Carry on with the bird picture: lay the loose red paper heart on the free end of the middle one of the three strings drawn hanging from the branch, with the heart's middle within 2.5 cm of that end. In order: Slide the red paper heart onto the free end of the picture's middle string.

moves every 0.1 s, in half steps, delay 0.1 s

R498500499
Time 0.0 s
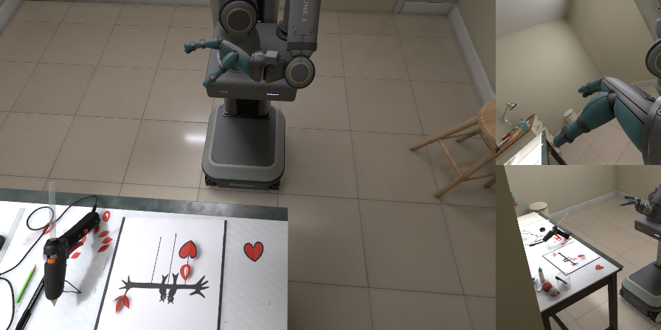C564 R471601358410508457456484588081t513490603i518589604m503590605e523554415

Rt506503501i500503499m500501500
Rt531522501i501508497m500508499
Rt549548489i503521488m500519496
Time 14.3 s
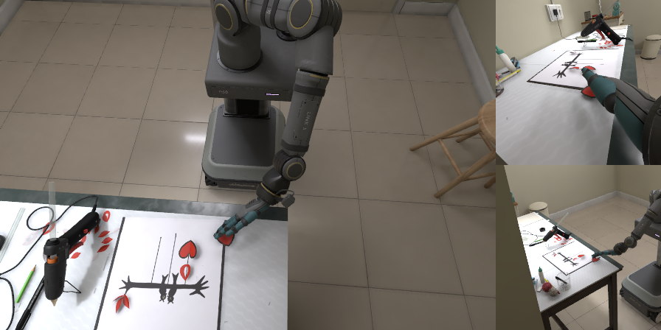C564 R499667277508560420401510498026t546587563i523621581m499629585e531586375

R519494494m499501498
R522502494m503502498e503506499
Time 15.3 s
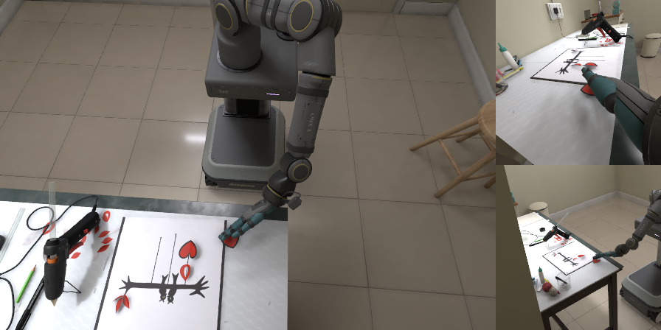C564 R503668276507560420401510498026t546587563i523621581m507630585e532588374

hold
R498500499m495500499
R498492499m495499500
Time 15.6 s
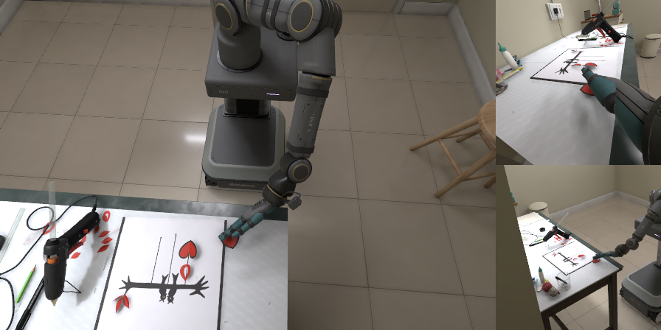C564 R503668276507560420400510498026t546587563i523621581m507629586e532588374

R498482499m494500498
R498474499m494499499
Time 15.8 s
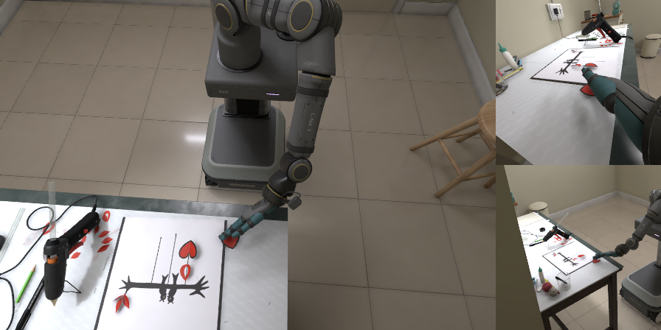C564 R503667276507560420401510498025t546587563i523621581m504628587e531587374

R500470500m496502496
R504474500m501503496
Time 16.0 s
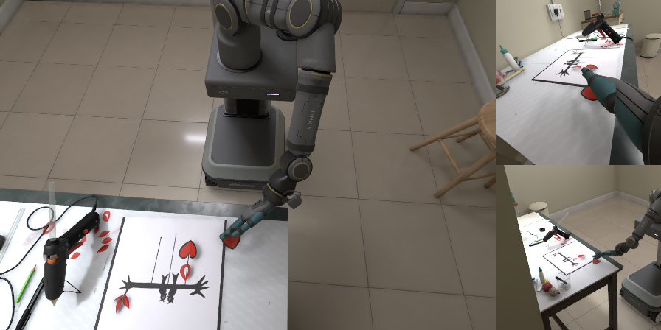C564 R503664276508560420401511498025t546587563i523621581m500627588e531585375

R509484500m503503497
R509498500
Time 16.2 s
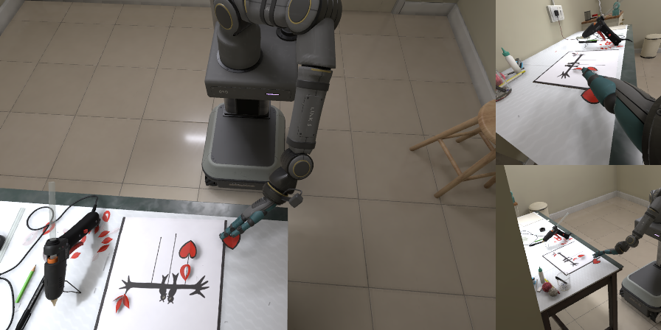C564 R504663276508560420401511498025t546587563i523621581m503628587e530584375

R507510499
R504516500m501502498
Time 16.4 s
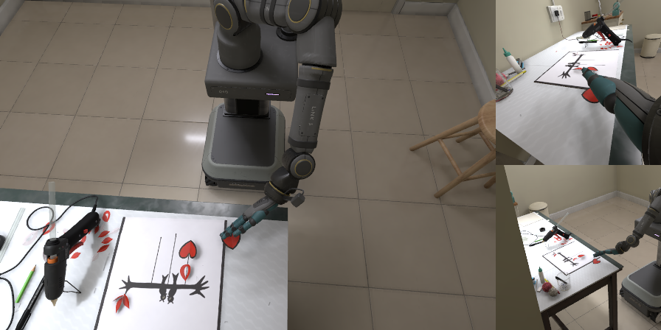C564 R504664276508560420401511498026t546587563i523621581m503630585e531584375

R502520501
R499518502
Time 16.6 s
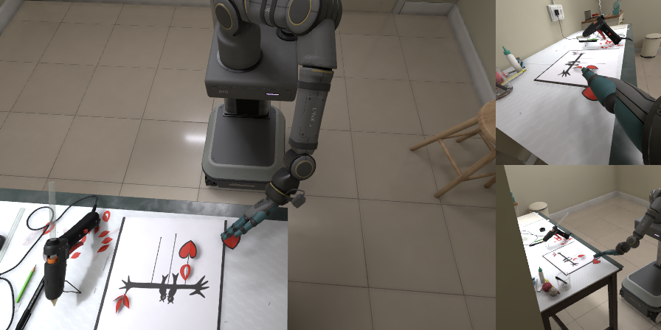C564 R505665276508560420401511498026t546587563i523621581m504630585e531585375

R497516501
R498514499
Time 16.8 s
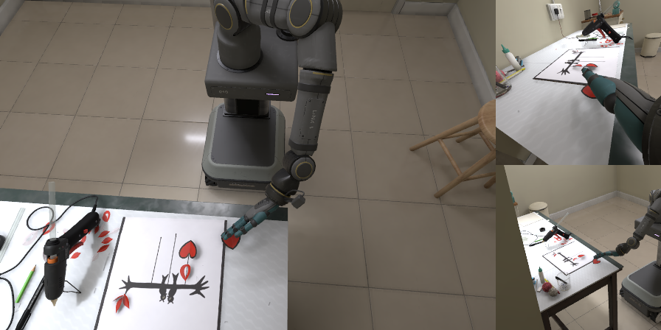C564 R505667277508560420401511498026t546587563i523621581m504630585e531586375

R498514499
hold
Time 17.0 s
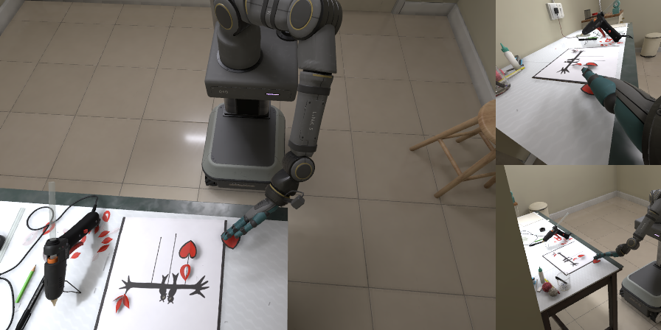C564 R505668277508560420401511498026t546587563i523621581m505630584e532587374

Rm499499500
Rm497499501
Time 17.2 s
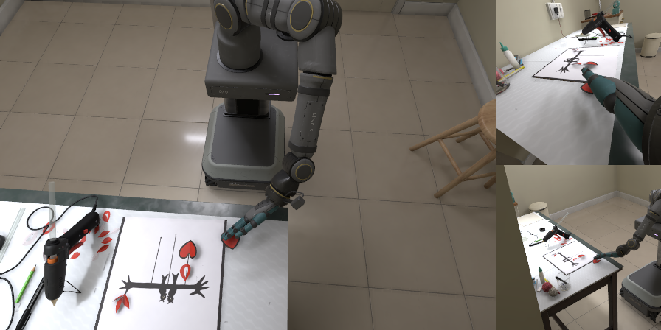C564 R505668277507560420401510498026t546587563i523621581m506630584e532588374

Rm496499501
Rm496499501
Rm495499500
R496502500m495499501
R487502502500502496500m494499499
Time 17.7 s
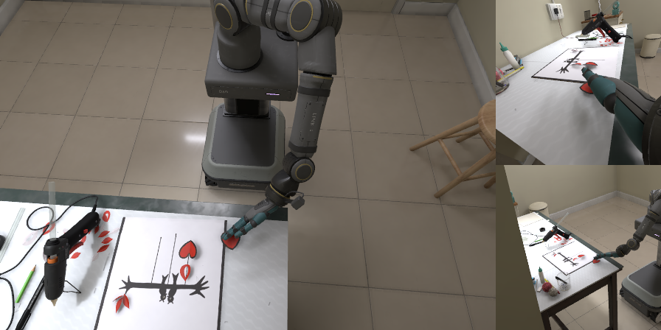C564 R504668277507560420400510499026t546587563i523621581m506629586e532588374

R474502506500504496500m494499500
R459504512500508496500m494499499
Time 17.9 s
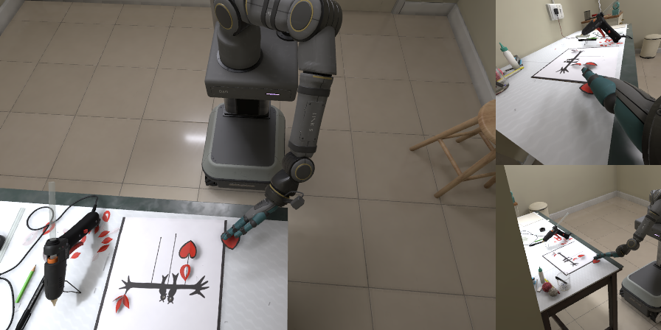C564 R504668277507560420400510499025t546587563i523621581m506628587e531587374

R443504517501510498500m493500497
R431504522502512496500
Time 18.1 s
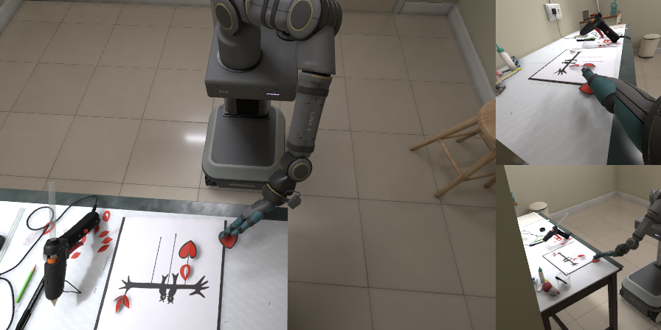C564 R501668278505560420401510501025t546587563i523621581m507627588e531587374

R420502522502514496500m492501496
R412502520500516496500m492499497
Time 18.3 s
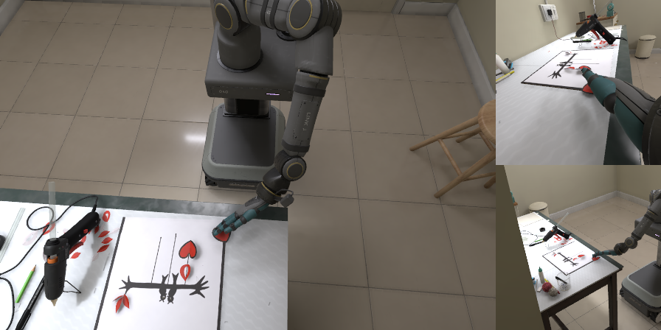C564 R495668280502560420401510504025t546587563i523621581m506628585e530586374

R405502512499516497500m492500498
R400502500499518497500e475510475
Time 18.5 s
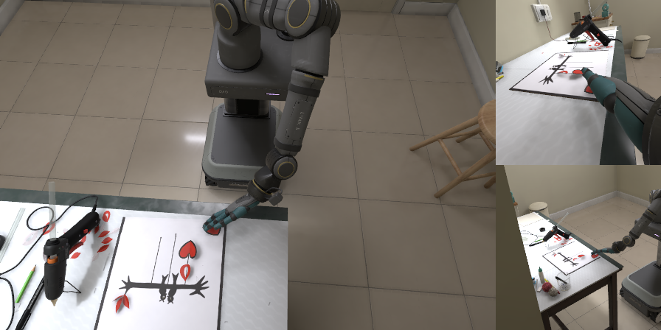C564 R486668282498560420401510510025t546587563i523621581m504628583e529586373

R404504484499516497500
R413502468497516496500m494500501
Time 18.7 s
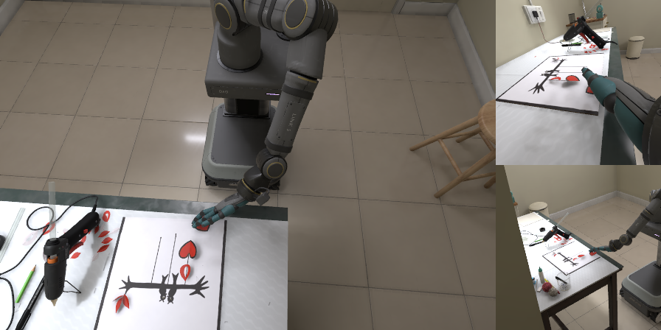C564 R480668281495560420401510513025t546587563i523621581m503629582e527587371

R430502462497514496500
R447502460497512496500m495499503
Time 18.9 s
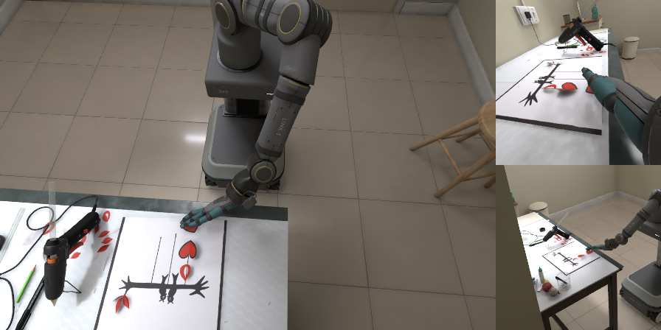C564 R472668278491560420402510518026t546587563i523621581m502631581e523588367

R468504467
R482502479m496497504
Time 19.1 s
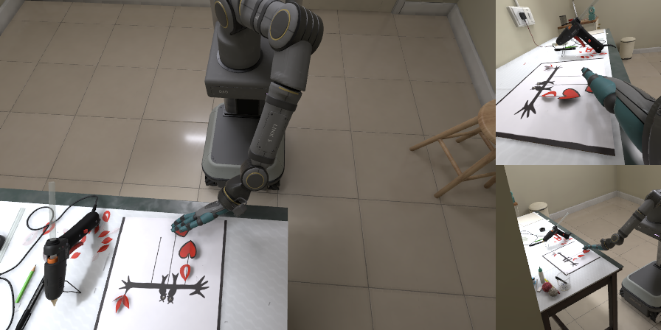C564 R468668275489560421403510521027t546587563i523621581m502632580e519589365

Rm496497505
R496502495m496496506
